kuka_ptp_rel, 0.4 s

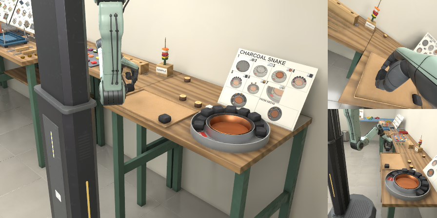R joints -63 0 114 -33 -96 59, 370 339 95, 0 1 -100, 100 -7 0, 25, tips 19 26 149, 19 87 150, 8 52 80, -13 49 72. Torso joints 765. Base. Camera -647 -1196 836, 57 70 -43, 78 -63 3

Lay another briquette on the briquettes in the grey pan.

PTP_REL {A1 14.44, A2 -5.19, A3 7.99, A4 7.87, A5 6.91, A6 -17.67}
GRIP(10.2)
SET_thumb({thumb_x 0.3, thumb_y -5.9, thumb_z 1.1})
SET_index({index_x -0.8, index_y 5.5, index_z 1.2})
SET_middle({middle_x 0.0, middle_y 1.1, middle_z -2.2})
SET_ring({ring_x 0.0, ring_y 1.1, ring_z -2.8})
